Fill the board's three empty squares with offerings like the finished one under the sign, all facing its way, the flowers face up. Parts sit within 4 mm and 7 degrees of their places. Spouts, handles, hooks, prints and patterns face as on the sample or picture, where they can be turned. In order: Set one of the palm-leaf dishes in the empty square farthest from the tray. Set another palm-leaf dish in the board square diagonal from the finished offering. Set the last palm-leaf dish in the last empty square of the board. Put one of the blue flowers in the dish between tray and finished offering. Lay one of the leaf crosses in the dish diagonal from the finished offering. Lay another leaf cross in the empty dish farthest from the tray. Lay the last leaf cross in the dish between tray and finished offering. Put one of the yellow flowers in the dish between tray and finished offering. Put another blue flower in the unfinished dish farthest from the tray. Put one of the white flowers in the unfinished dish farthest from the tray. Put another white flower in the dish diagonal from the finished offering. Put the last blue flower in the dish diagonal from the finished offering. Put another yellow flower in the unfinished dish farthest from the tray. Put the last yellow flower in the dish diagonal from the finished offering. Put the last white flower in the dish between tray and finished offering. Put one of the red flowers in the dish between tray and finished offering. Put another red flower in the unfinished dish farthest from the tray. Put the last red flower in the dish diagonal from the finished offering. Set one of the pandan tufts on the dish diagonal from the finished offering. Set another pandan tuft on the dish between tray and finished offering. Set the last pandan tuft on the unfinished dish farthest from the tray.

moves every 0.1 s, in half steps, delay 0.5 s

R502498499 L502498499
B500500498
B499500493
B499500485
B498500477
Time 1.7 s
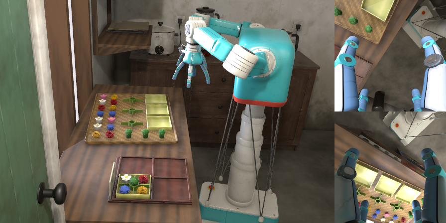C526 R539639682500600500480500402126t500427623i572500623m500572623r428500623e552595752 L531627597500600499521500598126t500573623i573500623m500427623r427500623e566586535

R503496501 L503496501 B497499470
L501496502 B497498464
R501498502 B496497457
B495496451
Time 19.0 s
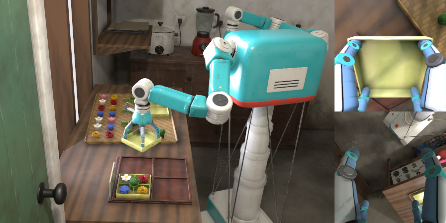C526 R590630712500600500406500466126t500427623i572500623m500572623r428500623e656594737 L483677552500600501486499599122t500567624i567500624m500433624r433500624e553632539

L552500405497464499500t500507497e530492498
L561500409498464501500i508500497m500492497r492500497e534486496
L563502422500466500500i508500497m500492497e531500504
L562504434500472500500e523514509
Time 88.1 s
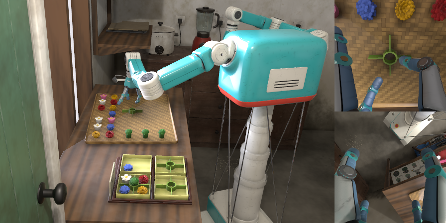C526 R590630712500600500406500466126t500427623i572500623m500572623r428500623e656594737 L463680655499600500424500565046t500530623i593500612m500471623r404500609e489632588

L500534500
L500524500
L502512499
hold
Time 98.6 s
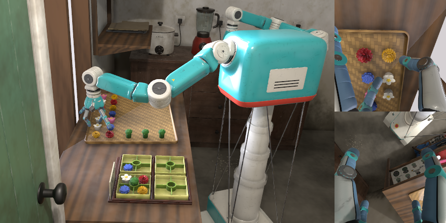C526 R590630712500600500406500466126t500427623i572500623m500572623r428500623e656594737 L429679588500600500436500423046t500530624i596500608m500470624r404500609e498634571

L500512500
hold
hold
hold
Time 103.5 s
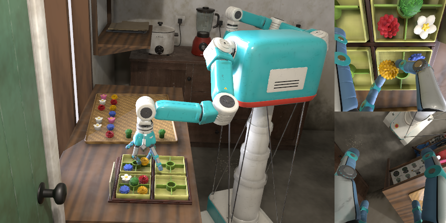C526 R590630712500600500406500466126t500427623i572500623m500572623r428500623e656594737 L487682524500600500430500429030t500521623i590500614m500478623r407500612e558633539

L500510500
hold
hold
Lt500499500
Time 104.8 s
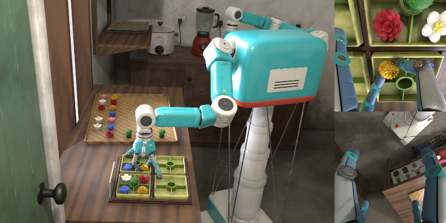C526 R590630712500600500406500466126t500427623i572500623m500572623r428500623e656594737 L487690524500600500430500429033t500523623i590500614m500477623r407500612e557636541

L497458504500502500500i503500497r497500497
L486452525500512500500r498500498
L476458549500524500500e482492496
L466470565500532500500i501500499e471500501
L460484575500536500500
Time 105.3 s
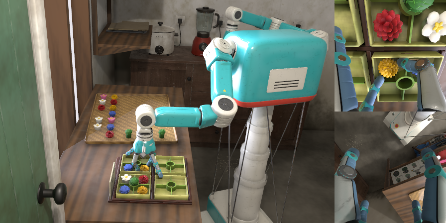C526 R590630712500600500406500466126t500427623i572500623m500572623r428500623e656594737 L487690524500600501430500429037t500525623i593500611m500475623r407500611e558636541

L459492578500538500500
L461496577501538502500
L459496578501538502500
L459496578500536500500e448508514
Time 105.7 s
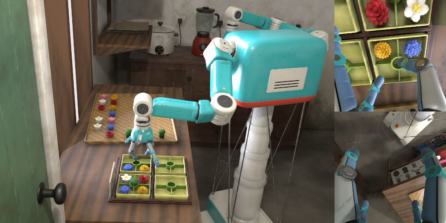C526 R590630712500600500406500466126t500427623i572500623m500572623r428500623e656594737 L483681531500600500422500438037t500525623i596500609m500475623r404500609e556633539

L460498575500536500500
L461498577500538500500
L461496577500536500500
L461496577501536502500
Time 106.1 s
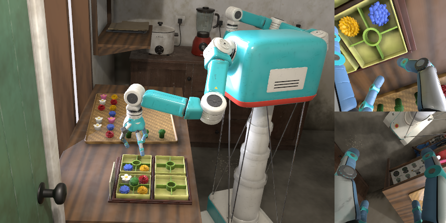C526 R590630712500600500406500466126t500427623i572500623m500572623r428500623e656594737 L474679548500600500407500463037t500525623i596500608m500475623r404500609e548633540

L460498575501538502500
L458498576500538500500e441504533
L459496578500536500500
L459496578501536502500
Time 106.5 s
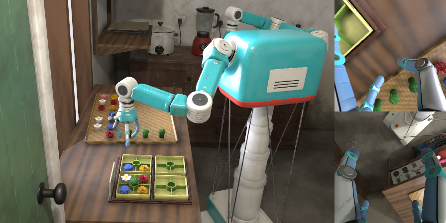C526 R590630712500600500406500466126t500427623i572500623m500572623r428500623e656594737 L466679565500600500400500490037t500525623i596500608m500475623r404500609e536634543

L461496577501538502500
L462496574500536500500
L465498566500532500500
L471498556501528502500
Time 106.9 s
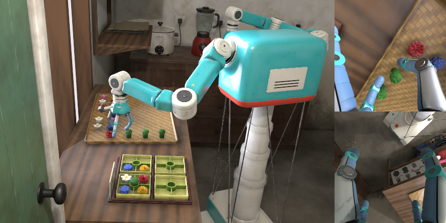C526 R590630712500600500406500466126t500427623i572500623m500572623r428500623e656594737 L457679582500600500402500519037t500525623i596500608m500475623r404500609e522633549

L479496542501516502500
L485496532500506500500e478506527
L491498518500502500500
hold
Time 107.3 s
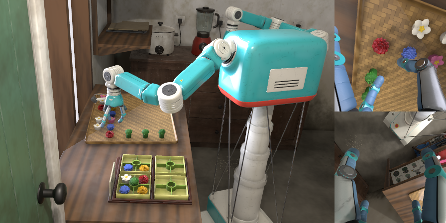C526 R590630712500600500406500466126t500427623i572500623m500572623r428500623e656594737 L448679599500600500411500545037t500525623i596500608m500475623r404500609e509632558

hold
hold
hold
L499510498500508500500t500504500m500496500
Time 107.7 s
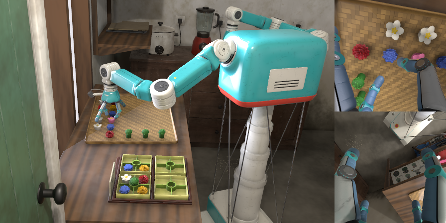C526 R590630712500600500406500466126t500427623i572500623m500572623r428500623e656594737 L443679608500600500416500554037t500525623i596500608m500475623r404500609e502631565

L501522497500518500500t500505500
L502526499500520500500m500496500
L502528499500520500500
L500534500
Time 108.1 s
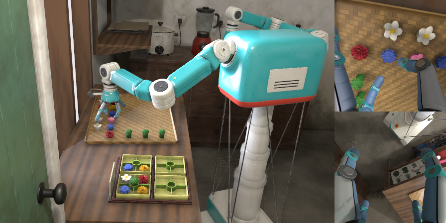C526 R590630712500600500406500466126t500427623i572500623m500572623r428500623e656594737 L443679608500600500416500554037t500525623i596500608m500475623r404500609e501632565

L500538500
L500532500
L501522497
L502510499
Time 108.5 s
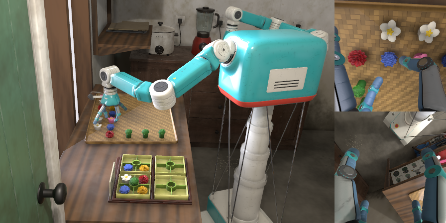C526 R590630712500600500406500466126t500427623i572500623m500572623r428500623e656594737 L443684608500600500423500564045t500530623i596500608m500471623r404500609e502632565

L500502500
hold
hold
Lt500496500m500504500
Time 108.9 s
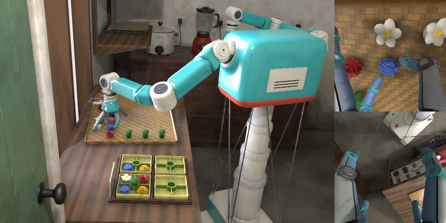C526 R590630712500600500406500466126t500427623i572500623m500572623r428500623e656594737 L443692608500600500425500566046t500530623i596500608m500470623r404500609e502635566

Lt500495500m500505500
Lt500495500m500505500
Lt500495500m500505500
Lt500495500m500505500
Lt500495500m500505500
Lt500499500m500501500
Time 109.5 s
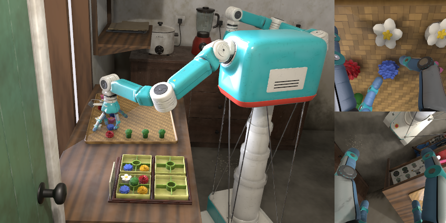C526 R590630712500600500406500466126t500427623i572500623m500572623r428500623e656594737 L443693608500600500425500566045t500529623i596500608m500471623r404500609e503636567

Lt500498499i498500502m500504498r501500501
L502496499r503500503
L502478499t500496498i497500503m500506498r504500504
L502458495t500496499i496500504m500505499
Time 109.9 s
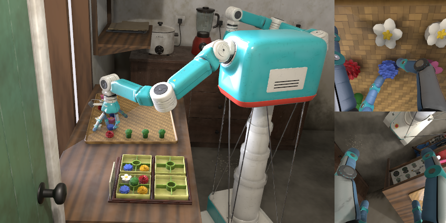C526 R590630712500600500406500466126t500427623i572500623m500572623r428500623e656594737 L443693608500600500425500566033t500523623i596500608m500477624r404500609e503636567

L509446479500502500500i496500503r501500501
L522442459i498500501e523478461
L535458434e543488448
L544476416e560494442
L549490409500502500500e570490439
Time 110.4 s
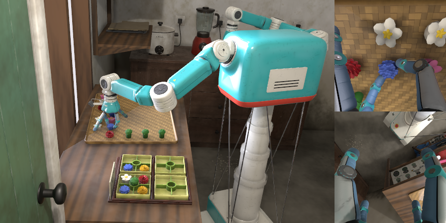C526 R590630712500600500406500466126t500427623i572500623m500572623r428500623e656594737 L443691608500600500425500566031t500522623i594500610m500478623r406500611e503635566

L550496406e574490443
L550500406
L549500409
L550500406500502500500e577502466
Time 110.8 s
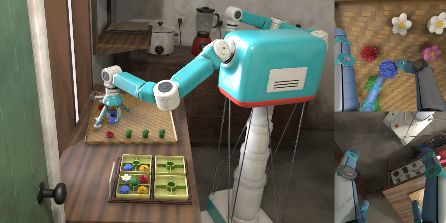C526 R590630712500600500406500466126t500427623i572500623m500572623r428500623e656594737 L448680599500600500426500567030t500521623i589500615m500478623r407500612e507630558

L550500406e576512476
L549500409e573508480
L548498407e569514489
L548500407500502500500e565508491
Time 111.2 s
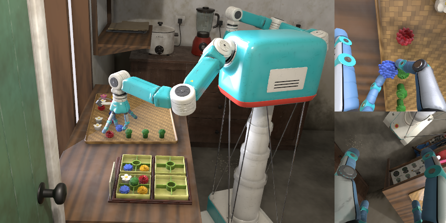C526 R590630712500600500406500466126t500427623i572500623m500572623r428500623e656594737 L459679579500600500426500568030t500521623i588500615m500478623r407500612e523628546

L549500409e561508495
L549498409e554510499
L550500406497502499500e549506499
L550500406e541508501
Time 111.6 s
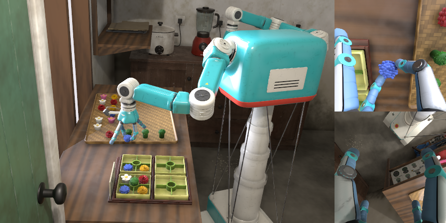C526 R590630712500600500406500466126t500427623i572500623m500572623r428500623e656594737 L470679559500600501427499568029t500521623i588500615m500479623r407500612e539629540

L549500409e537502501
L549500409e530498500
L548498407500502500500e522500502
L548500407e517492498
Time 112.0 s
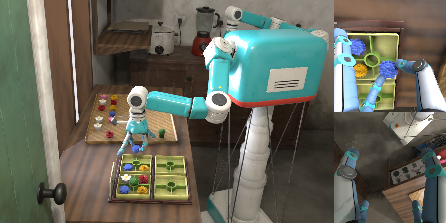C526 R590630712500600500406500466126t500427623i572500623m500572623r428500623e656594737 L481679539500600501427499569029t500521623i588500615m500479623r407500612e553631539

L547502410e508494498
L543504419498500501500e500502500
L535508434e497498499
L526510450e496494497
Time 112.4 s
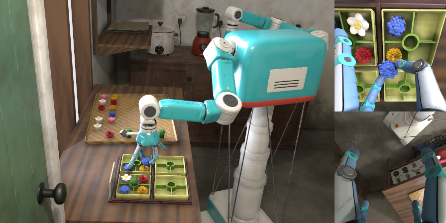C526 R590630712500600500406500466126t500427623i572500623m500572623r428500623e656594737 L492679518500600500428500570029t500521623i588500615m500479623r407500612e561632539

L516508467
L508504485
hold
hold
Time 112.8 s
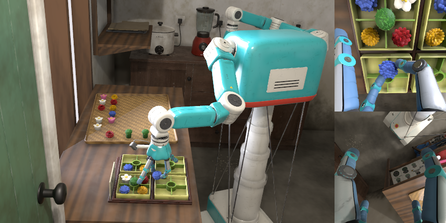C526 R590630712500600500406500466126t500427623i572500623m500572623r428500623e656594737 L502680499500600501429499570029t500521623i588500615m500479623r407500612e562631538

hold
L501504502
L502508504
L503510505
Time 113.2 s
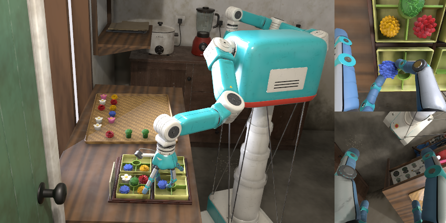C526 R590630712500600500406500466126t500427623i572500623m500572623r428500623e656594737 L506682491500600500429500570029t500521623i588500615m500479623r407500612e562630538

L502510504
L501516502
L500522500
L500522500
L500518500
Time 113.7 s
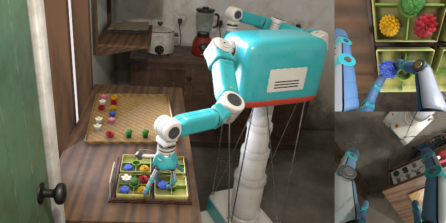C526 R590630712500600500406500466126t500427623i572500623m500572623r428500623e656594737 L506683491500600500429500570029t500521623i588500615m500479623r407500612e562630538

hold
hold
L500498500
hold
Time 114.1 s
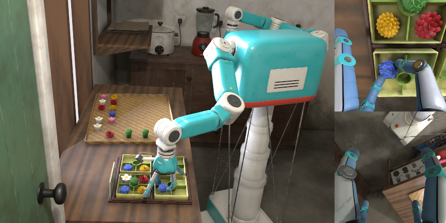C526 R590630712500600500406500466126t500427623i572500623m500572623r428500623e656594737 L507687492500600500429500570029t500521623i588500615m500479623r407500612e562632539

Lt500498499i504500497m500503499
Lt500499500i501500499m500501500
Lt500501500i500500501m500499500
Lt500502500i499500501m500498500
Lt500504500m500496500
hold
Li502500499
Li505500496r498500498
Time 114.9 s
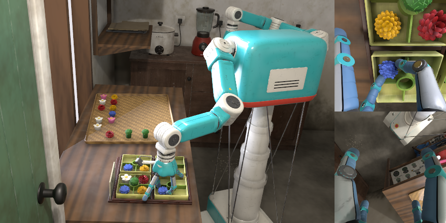C526 R590630712500600500406500466126t500427623i572500623m500572623r428500623e656594737 L507690492500600500429500570029t500521623i589500615m500479623r407500612e562633539

L500494500r497500498
L502478499i506500495
L497460504i503500497r497500497
L484454529500490500500i503500497e504498498
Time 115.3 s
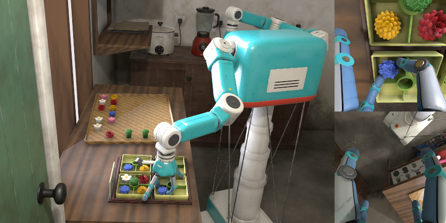C526 R590630712500600500406500466126t500427623i572500623m500572623r428500623e656594737 L507690492500600500429500570037t500525624i588500615m500475624r407500612e562633539

L466460556502478499500i503500497e498512505
L454476576504470498500i505500496e489522510
L446486587504468498500e480528513
L444492592504466498500e474532516
